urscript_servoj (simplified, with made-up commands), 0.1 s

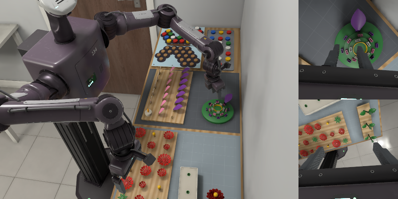R joints -22 135 28 112 -71 36 138, 441 -308 378, 0 0 -100, 0 -100 0, 110. L joints 72 53 -89 76 -70 -17 161, 549 370 99, 13 12 -98, 76 -65 2, 39. Torso joints 797. Base. Camera 756 -654 1191, -35 59 -73, 91 40 -11
right: servoj([-0.3911, 2.3501, 0.4937, 1.9510, -1.2342, 0.6363, 2.4119])
right: rq_move(0)
left: servoj([1.2594, 0.9224, -1.5495, 1.3330, -1.2219, -0.2880, 2.8059])
left: rq_move(166)
set_torso([0.797])
set_base([0.000, 0.000, 0.0000])

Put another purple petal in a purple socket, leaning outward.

right: servoj([-0.3921, 2.3525, 0.4942, 1.9479, -1.2343, 0.6378, 2.4107])
left: servoj([1.2416, 1.0226, -1.5754, 1.5904, -1.2078, -0.3356, 2.7724])
set_base([0.000, 0.000, -0.0002])
